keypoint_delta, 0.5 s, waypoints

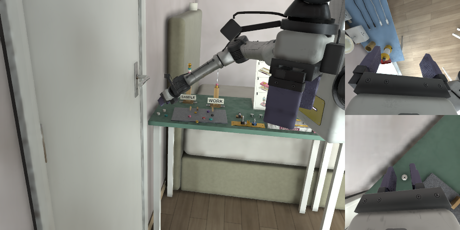R -35 540 1586, -50 68 53, 72 0 69, 34. L 170 147 416, -6 100 -1, 57 4 82, 94. Camera 598, 1 36 93, 100 -2 0

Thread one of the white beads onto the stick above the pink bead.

R500535499498498498497498499 L500500500
